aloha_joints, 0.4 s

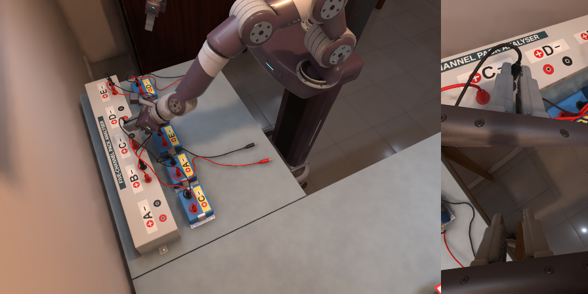R joints 33 22 24 110 -140 -5 -49, 416 -406 159, 31 -14 -94, -41 -91 0, 25. L joints -7 27 60 57 125 26 36, 628 41 149, 68 -44 -59, -54 -84 0, 11. Torso joints 787. Base. Camera 615 655 870, -24 -49 -84, -90 43 0
[-0.116, 0.476, 1.055, 0.996, 2.186, 0.458, 0.623, 0.12, 0.581, 0.381, 0.418, 1.925, -2.436, -0.090, -0.853, 0.26, 0.787, 0.000, 0.000, 0.000]

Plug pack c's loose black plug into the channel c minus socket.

[-0.115, 0.517, 1.085, 0.947, 2.228, 0.471, 0.576, 0.00, 0.581, 0.383, 0.416, 1.926, -2.438, -0.090, -0.852, 0.26, 0.787, 0.000, 0.000, 0.000]
